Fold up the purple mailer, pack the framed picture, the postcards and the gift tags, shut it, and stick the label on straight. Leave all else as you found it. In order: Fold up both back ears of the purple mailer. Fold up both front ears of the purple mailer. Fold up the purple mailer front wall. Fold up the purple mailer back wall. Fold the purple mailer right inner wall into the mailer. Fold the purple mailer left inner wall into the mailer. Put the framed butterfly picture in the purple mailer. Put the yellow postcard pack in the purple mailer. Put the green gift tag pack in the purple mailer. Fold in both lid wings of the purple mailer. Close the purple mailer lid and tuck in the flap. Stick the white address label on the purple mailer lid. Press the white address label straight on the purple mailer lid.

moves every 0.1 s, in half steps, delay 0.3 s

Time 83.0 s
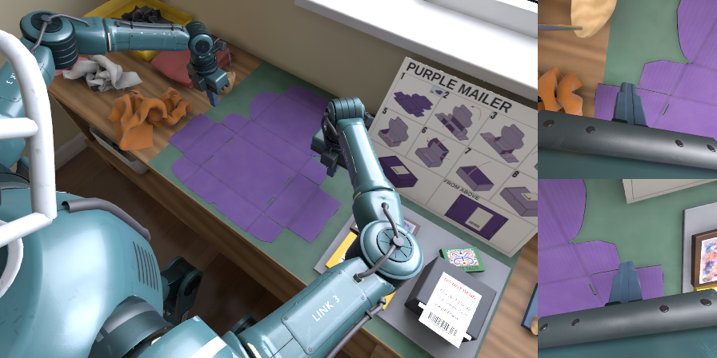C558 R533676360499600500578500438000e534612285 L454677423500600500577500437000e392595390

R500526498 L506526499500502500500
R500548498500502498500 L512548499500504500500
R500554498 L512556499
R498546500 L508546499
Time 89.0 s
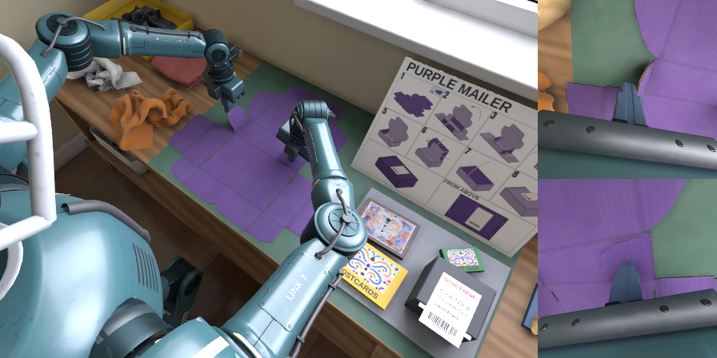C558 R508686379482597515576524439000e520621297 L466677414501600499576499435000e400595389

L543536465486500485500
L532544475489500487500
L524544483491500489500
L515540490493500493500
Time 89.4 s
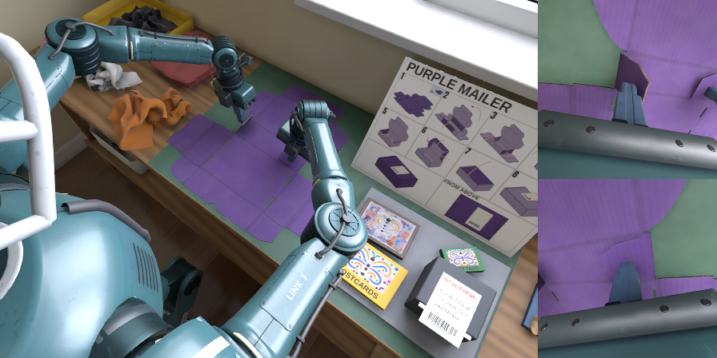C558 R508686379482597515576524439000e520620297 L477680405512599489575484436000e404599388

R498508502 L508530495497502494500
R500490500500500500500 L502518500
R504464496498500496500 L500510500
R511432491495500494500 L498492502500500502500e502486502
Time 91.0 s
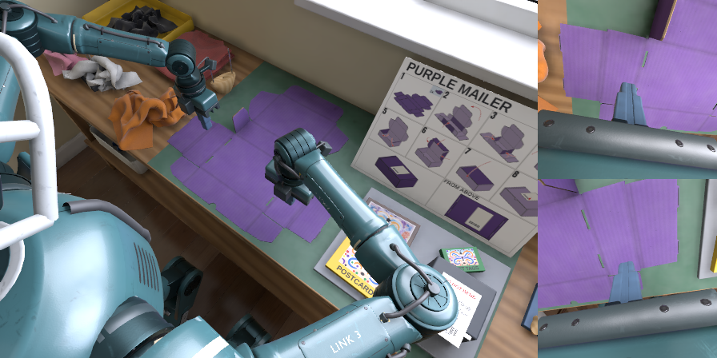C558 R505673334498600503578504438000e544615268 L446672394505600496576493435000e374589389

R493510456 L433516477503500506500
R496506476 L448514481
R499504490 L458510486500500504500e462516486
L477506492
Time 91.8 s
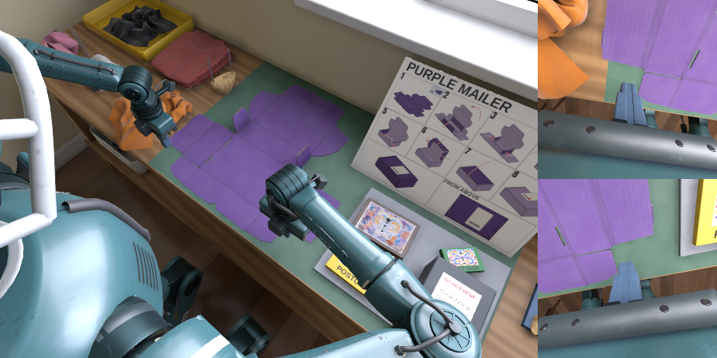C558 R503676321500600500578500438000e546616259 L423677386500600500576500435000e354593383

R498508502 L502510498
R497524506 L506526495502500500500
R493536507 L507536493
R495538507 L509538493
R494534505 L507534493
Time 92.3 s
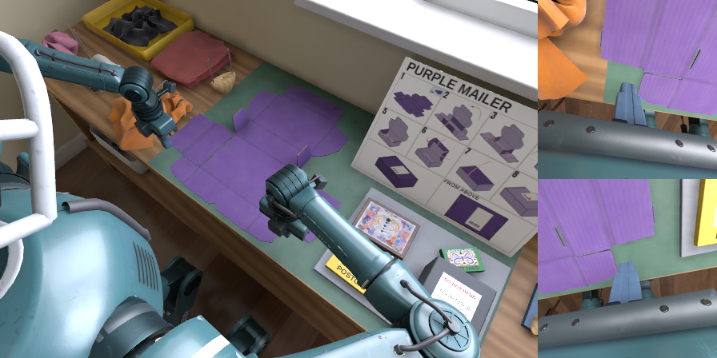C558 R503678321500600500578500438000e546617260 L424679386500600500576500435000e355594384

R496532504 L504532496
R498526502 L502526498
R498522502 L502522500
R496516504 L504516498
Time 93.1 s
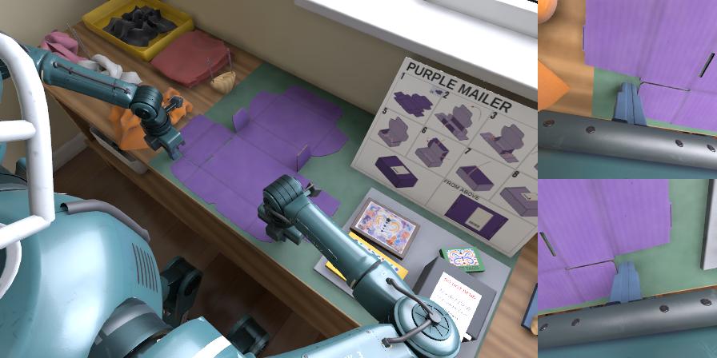C558 R501688323501600500578499437000e544622262 L425689384500600501576501435000e360597386

R489496509498502498500 L513500489502500502500e519494506
R489484507495500494500 L513488491504500504500e517494506
R487472509493500491500e496492519 L513474489507500507500e523488508
R483464512493500489500e486486542 L517464486509500509500
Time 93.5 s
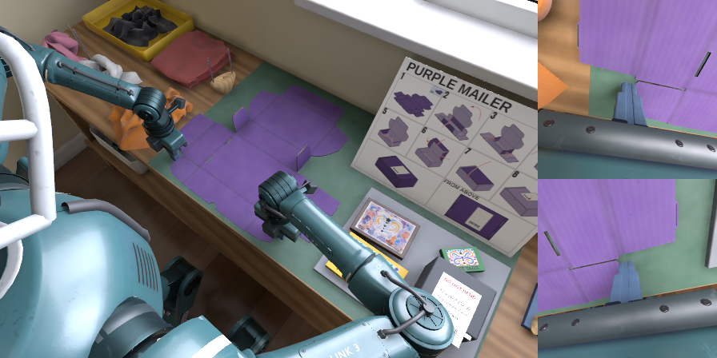C558 R500688324502600498578497437000e543622264 L427689383498600502576503435000e362596387

R479466514493500491500 L520466482507502509500
R487476509 L513476489
R500490498507498507500 L500490500493502493500
R511508489511498513500 L489510509488500485500
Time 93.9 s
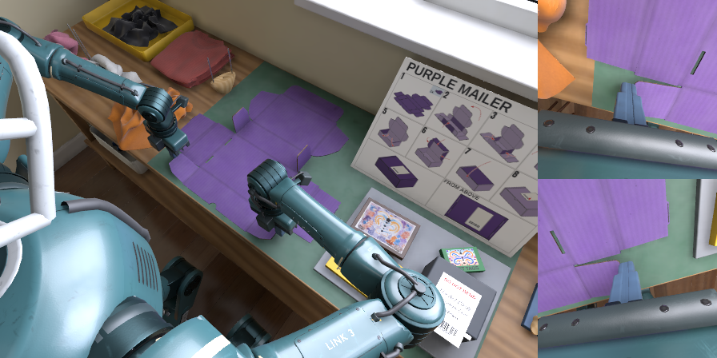C558 R499682324512599490576484437000e540619273 L428683383488599511575516436000e369594388

R517524486512500515500 L483524514488500483500
R513532491512500515500 L485532512488500485500
R508536495509500511500 L492536505491500489500
R502530500505500508500 L500530500
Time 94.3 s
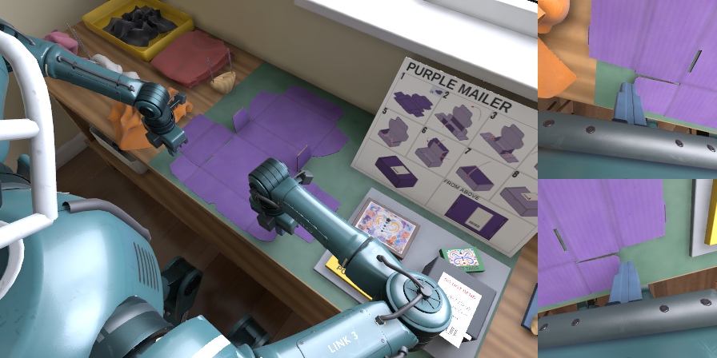C558 R500682323508600494577491437000e542619269 L427683384493600506576509435000e365594387

R496520502 L504520498498500498500
R491510507 L508512497
R481508514 L511512493
R476500519 L513512491e513502505
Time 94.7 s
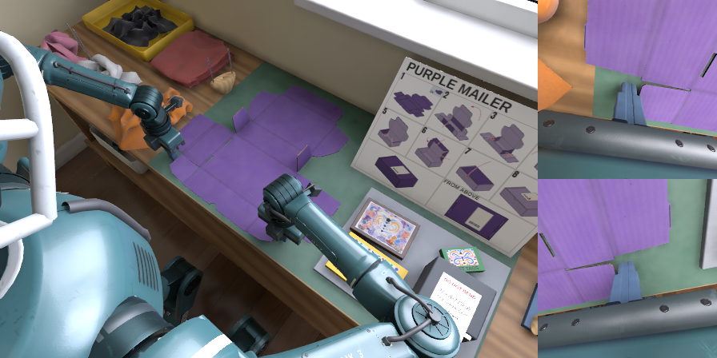C558 R502688322500600500578500437000e544622262 L425689384499600501576501435000e360597386

R480486516 Le511498505
R489472509
R487462511
R480460516
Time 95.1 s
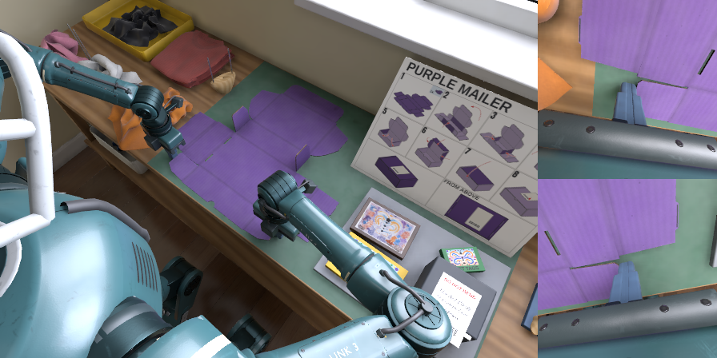C558 R498687325501600499578499437000e542622265 L425689384498600501576502435000e361596386

R472462521
R465468528502498504500
R457478533505498508500
R450490539509498511500
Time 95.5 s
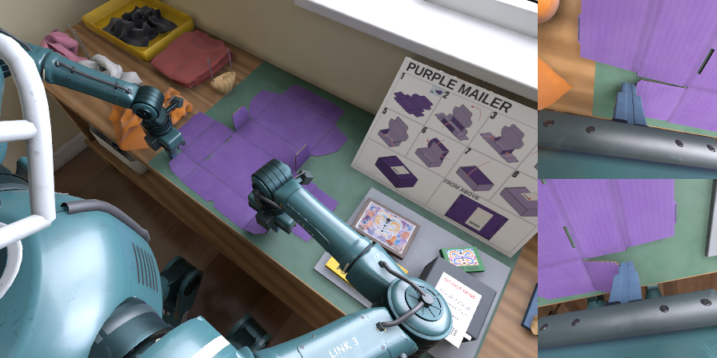C558 R496679327501600499577499437000e542619269 L425689384498600501576502435000e361596386

R450502541509500513500
R454512539512500515500
R457526535512500515500
R463538530512500515500
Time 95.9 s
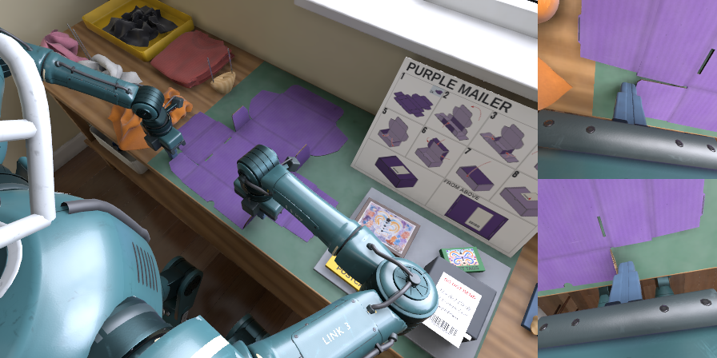C558 R486676335495600504577507437000e538620276 L425689384498600501576502435000e361596386

R472546523511500513500
R484544516509498511500
R491534509505498508500
R496522504502500504500 L515512490
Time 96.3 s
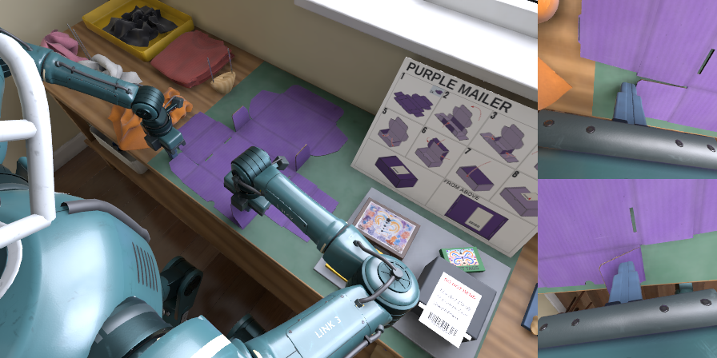C558 R479682340486598512576518438000e536624277 L425689384498600501576502435000e361596386

R498516502 L521512486
L524502483
L526490481
L528474479
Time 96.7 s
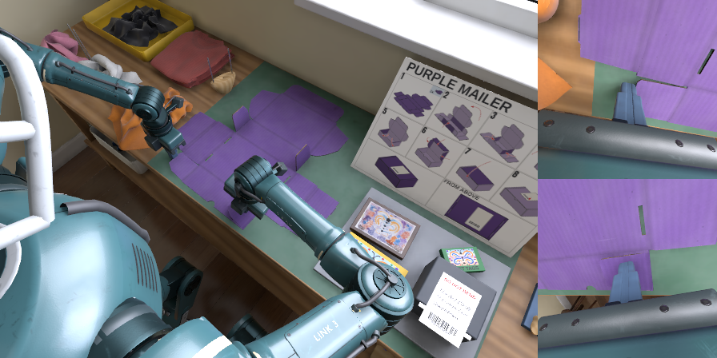C558 R477686342482597515576524439000e535628275 L425689384497600502576503435000e362596386

L530462477
L532462475
L537466468
L544472463495502492500
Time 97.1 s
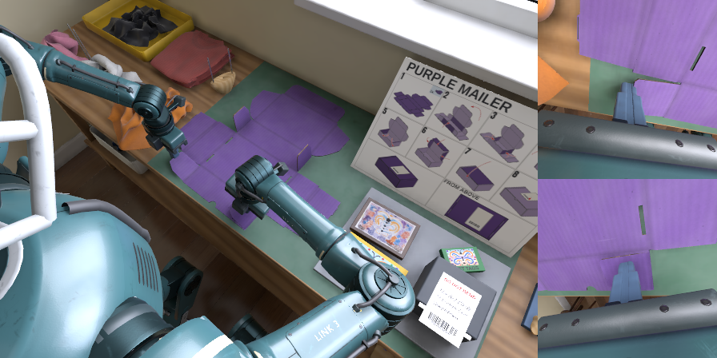C558 R478686342483597515576523439000e535628275 L428684382498600502576503435000e362595387

L550484459493502491500
L550498457491500489500e533496509
L548500461489500487500
L548512463488500485500
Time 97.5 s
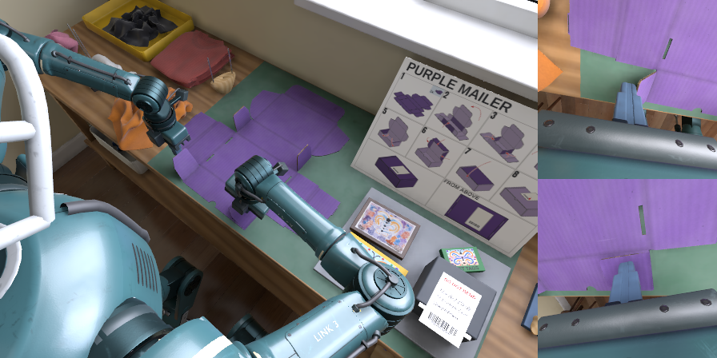C558 R478686342482597515576523439000e535628276 L435677376501600500576499435000e366593388

L545528465486500485500
L537538472488500485500
L528544479488500485500
L519542486491500489500
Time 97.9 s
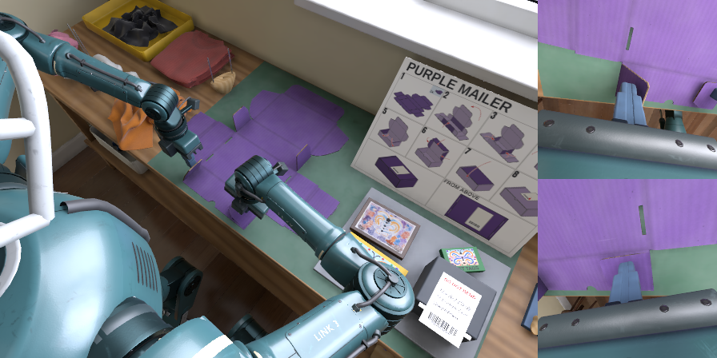C558 R478686342482597515576523439000e535628275 L445680368510599491575487436000e372595389

L511536493493500493500
L506524497
hold
hold
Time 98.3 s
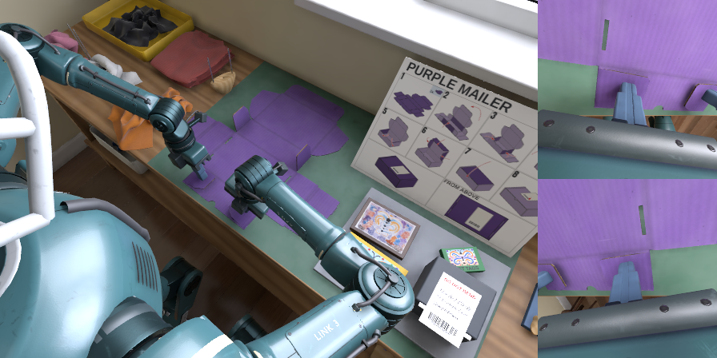C558 R478686342482597515576523439000e535628276 L449686365517597485574477437000e374599389

hold
R496488498498510504540 L500496500500510498500
R497458494497520506540 L494466501502520496500
R499418494495532507540e508488499 L488430503505528493500e469462495
R495400492493542507540e511470509 L482412504507534493540
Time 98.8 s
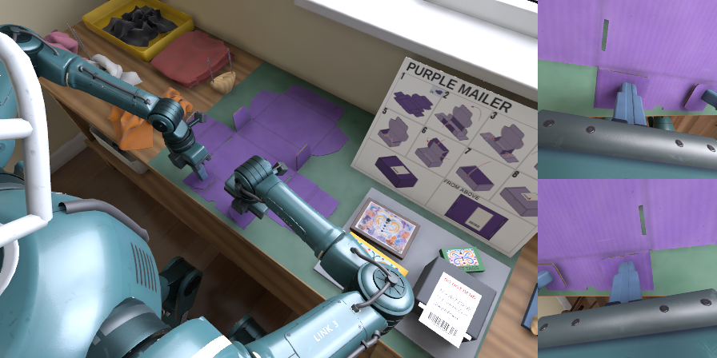C558 R478686342482597515575523439000e535628276 L449686364518597485573476436000e373600389

R490426497489552507540 L481428506510542495540
R486460505487560507540 L481452508510550495540
R481486508487562507540 L483476510512556495540
R477492512487562507540 L483488510512560495540
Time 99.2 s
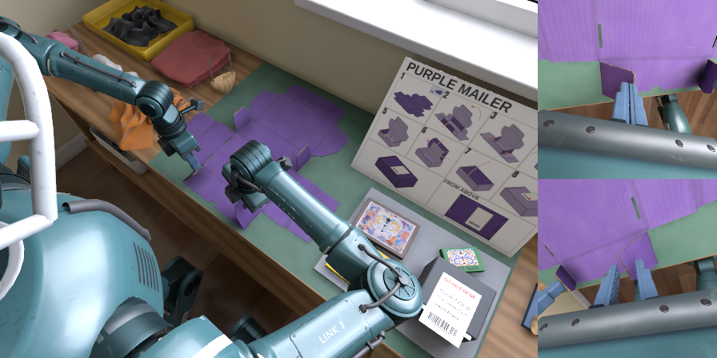C558 R477670341481597516556524420029e536625276 L446672365519597485557477421005e367594388

R477498512486562505540 L483492508514562495540
R477502514488564505500 L483494508514562495540e489492495
R474510517489564507500 L487498507514562497540
R468522519487562509500 L492504505514562499534
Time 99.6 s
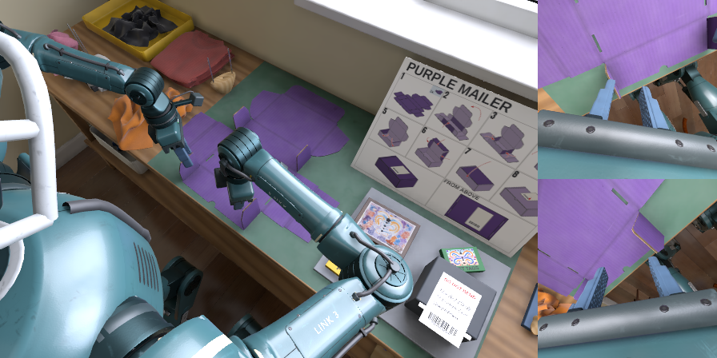C558 R472666343483598513509515402069e533624282 L442667367517598486513483402045e361592386

R466536524485562510500 L494508505514562501500
R468548525485560510500 L496510502514562503500
R474556521487552509500 L498512502514562503500
R480558516491540509500 L498512502512556503500e523492506
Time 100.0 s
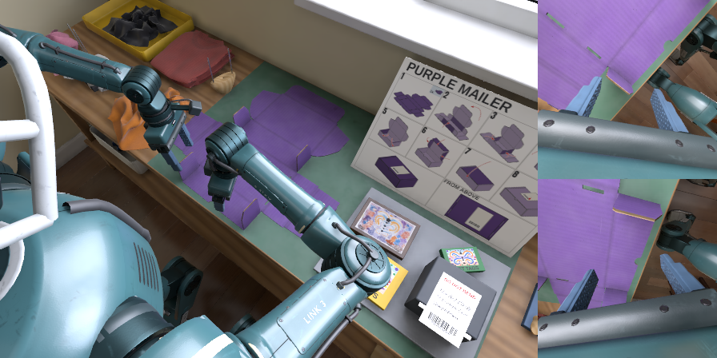C558 R467669346483598512469506405091e528627286 L440667369514598488474492404077e361591386

R487554509496524504500 L498508500508536503500e517490504
R496548502 Le504498502
R500542500
R500534500
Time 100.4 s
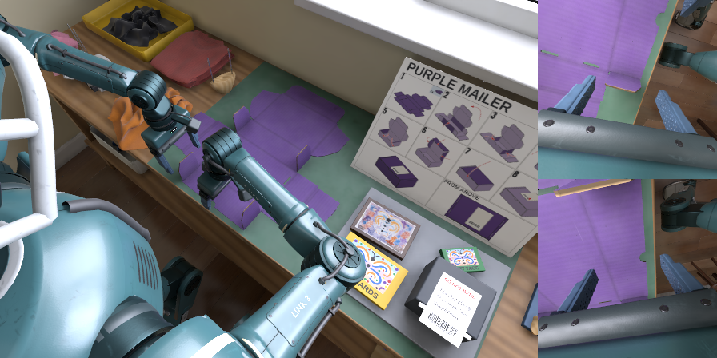C558 R462681351481598509438495422091e521634289 L439669369508599493437499422088e365590387

R500522500
hold
hold
R500520498
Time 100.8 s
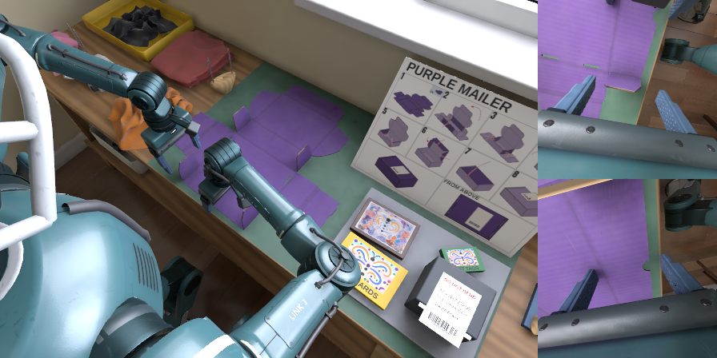C558 R462687351482598511437497423091e519637287 L439669369508599494435500424088e365590387

hold
hold
hold
L502502504
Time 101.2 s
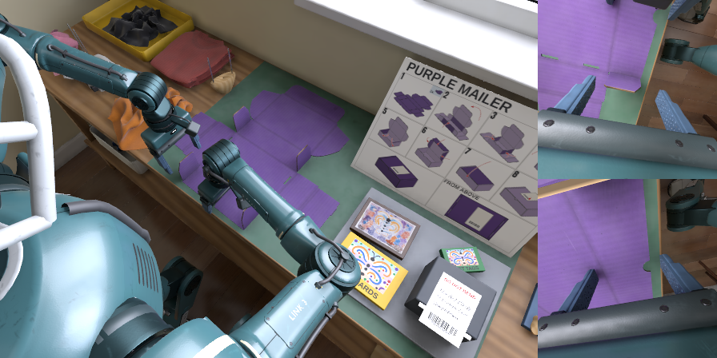C558 R462687351483598512437498423090e519637287 L439669369508599494435500424088e365590387

hold
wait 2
L500532504502502502500
L501562506504502504500
L501574508505500506500
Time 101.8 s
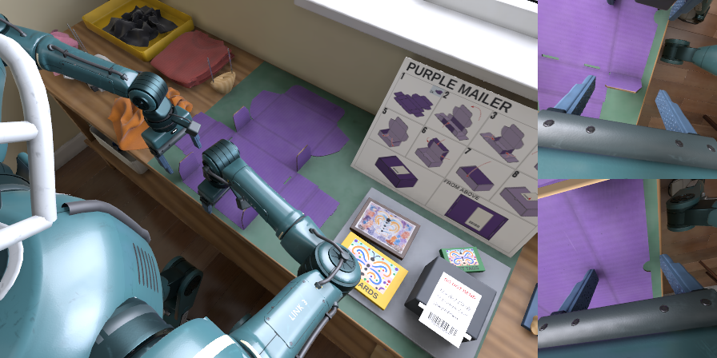C558 R462687351483598512436498423090e519637287 L439669369508599494435500424088e366590387

L503562510503500506500
L510538515
L516510520e517500504
Re496502498 L518486522e512486503
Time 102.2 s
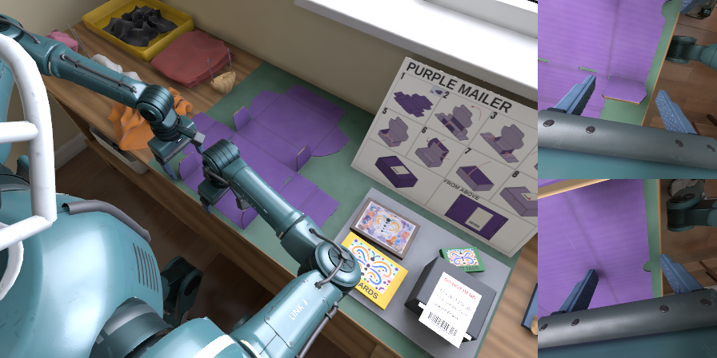C558 R462687351483598512436498423090e519637287 L440681370505600496435500424088e371595389

Re494512497 L518476522
L521470524
L521468526
L523468528502500498500
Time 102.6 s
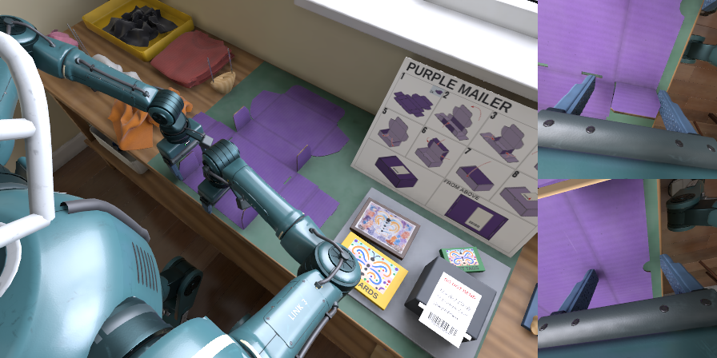C558 R462687351483598512436499423091e519637287 L442682373503600496434499425089e374594389

L525472530
L529474531
L530478535
L532484537
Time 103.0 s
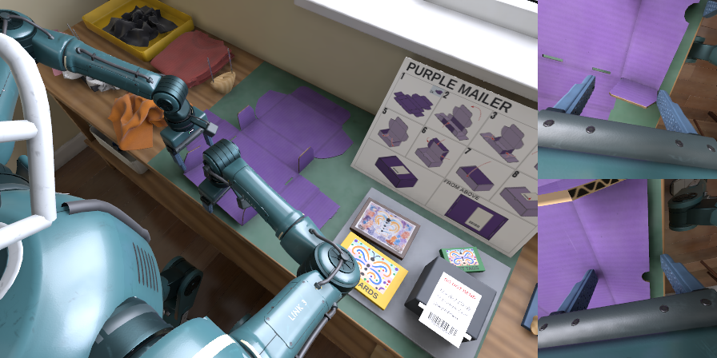C558 R462687352483598513436499423092e519638287 L445677377503600496434499425090e375593389

L532492539
L530502539e522496502
R495516492490498505460 L530510539
R500508504494498503460 L526520535
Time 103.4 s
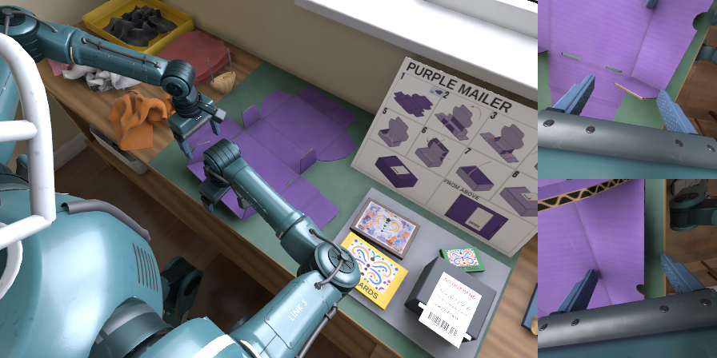C558 R462687352484598513436500423093e519638287 L451672383503600495434498425090e380591390

R506500515500498500460 L519526528
R508498519500500500460 L508528515
R512498521498500500460
R514498519498500500460
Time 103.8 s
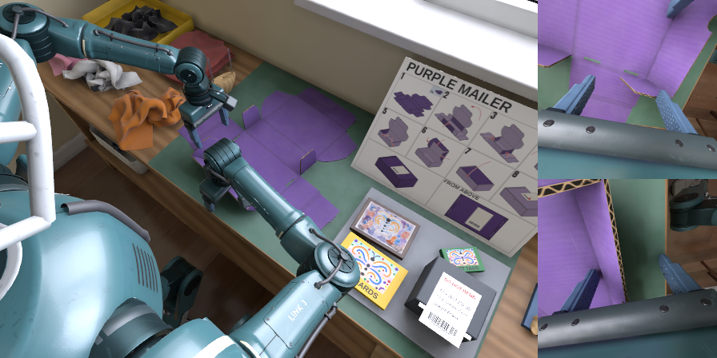C558 R463687353484598513437500423082e519637288 L457671389503600495434498425089e384591390

R512500517500500502466 L494526503
R510500515500500502500
R507500511
R505500508
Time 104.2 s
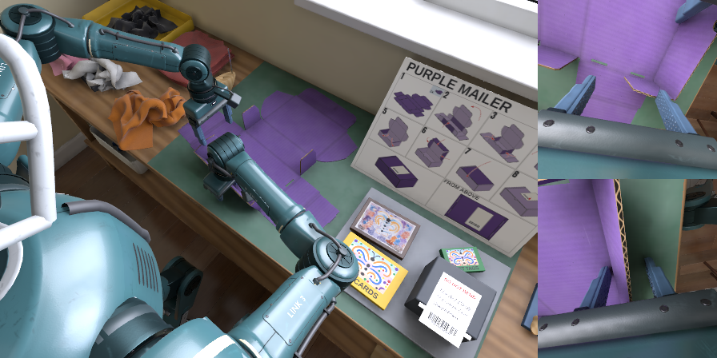C558 R465687356485598513437501422045e518636289 L458671391503600495434498425088e386591390

hold
hold
R500500502500500500490
R500502502500500500490
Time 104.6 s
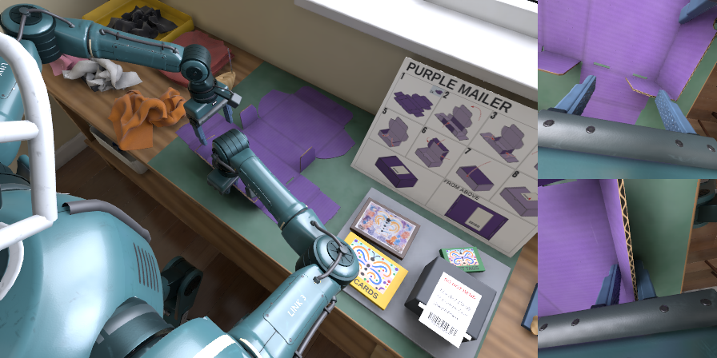C558 R467686358484598514437500423021e518636290 L459671391504600495434499424087e386591390

R500502502498498500490
R500502500498498500494
R498502498498500500494
hold
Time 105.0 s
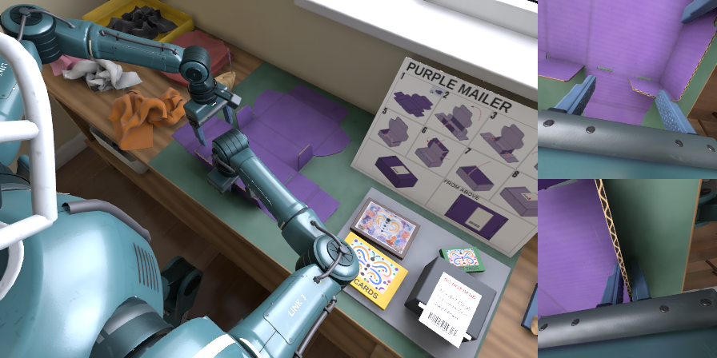C558 R467686359484598514437501423012e518635290 L459672391504600495434499424087e386591390

hold
R500502500
hold
hold
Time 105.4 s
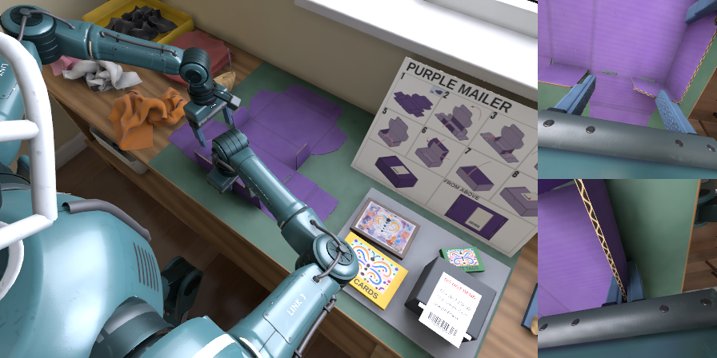C558 R467686359484598513437500423003e518635290 L458673391504600496434499424088e386592390

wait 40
L496508500
L501490506
L510472515502500498500
R506502495 L534472539500500496500
R509504493 L554488559497500494500
R508514495 L559502562e562512498
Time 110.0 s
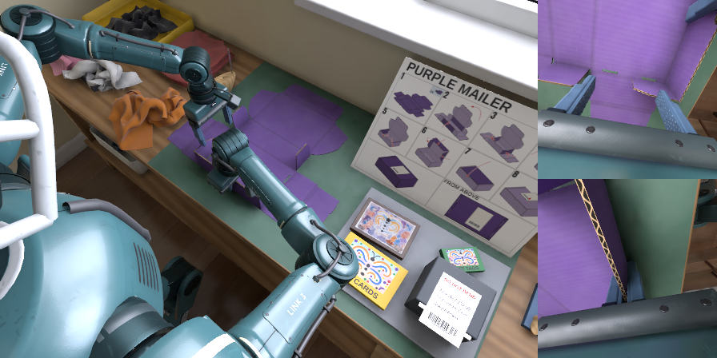C558 R467686359484598513437500423003e518635290 L459670392504600496434500424088e386591390

R504522498500500500495 L554504557498500496500e562514496
R502522498 L543502546498500496500e552514495
L534504539e542514494
L520504522500500498500e524506496
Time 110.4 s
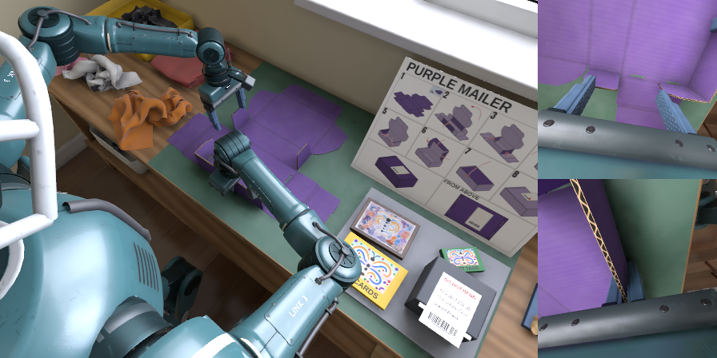C558 R468687358484598514437501422003e519635289 L470669404507600494434500424088e397593389

L507502509
hold
hold
L494534503500498500500
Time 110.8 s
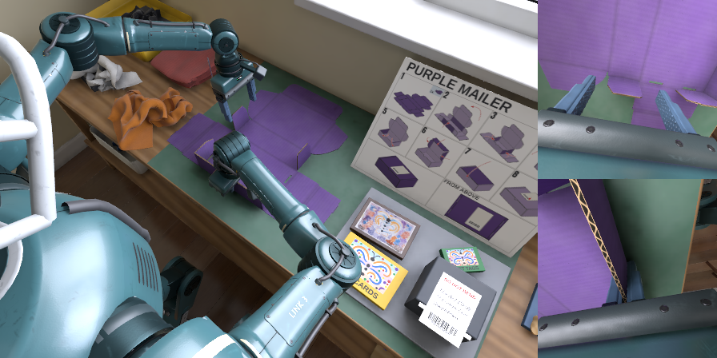C558 R468687358485598515437502422003e519636289 L475669409508599493434500425088e403595388

L491564507
L489574507500496500500
L490560505
L485538494500498500500
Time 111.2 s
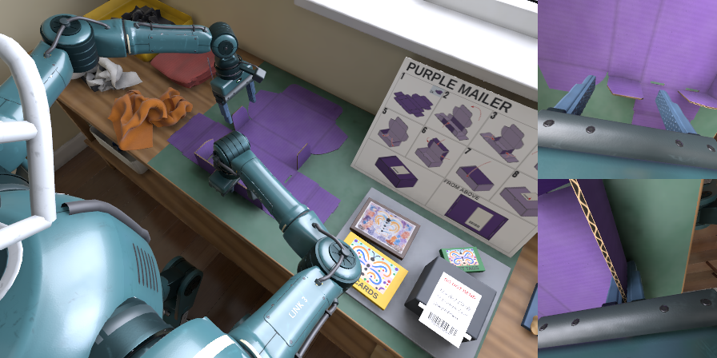C558 R468687358485598515437502422003e519636289 L474674409508599493435500424088e402596388

L482514484
L482490478
L482476480e470472505
L481474476
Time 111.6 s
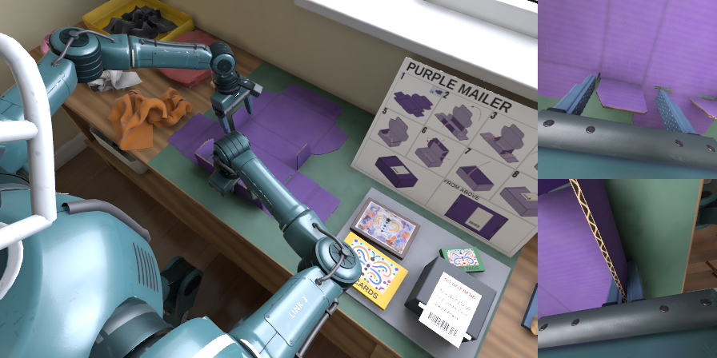C558 R468687358485598515437502422003e519636289 L471684409508599493436500423088e402602388

L479476472
L477478468
L472482467
L470488463
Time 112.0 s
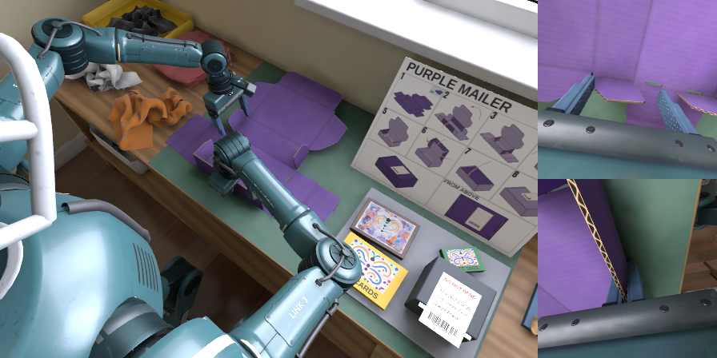C558 R467687357484598514438501421003e519636289 L468678406510599495437502423091e396598389

L468494461494500505491
L470500463
L470506465495500507490
L473512469
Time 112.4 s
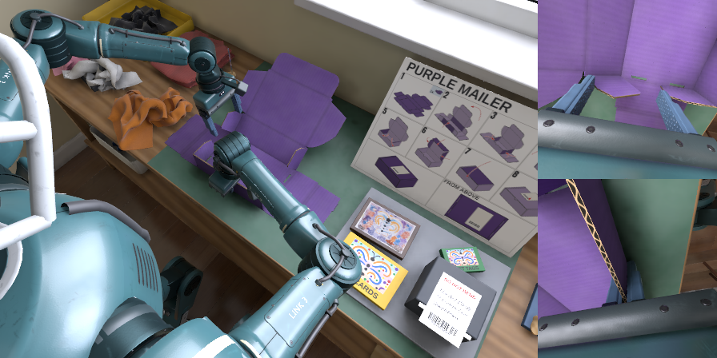C558 R467687357484598514438501421003e519636289 L463672399511599496437504423086e387593390

L473516471
L475522472493498509500e492498499
R504520502 L479526474493496511500
R504512502 L486532483495496511500
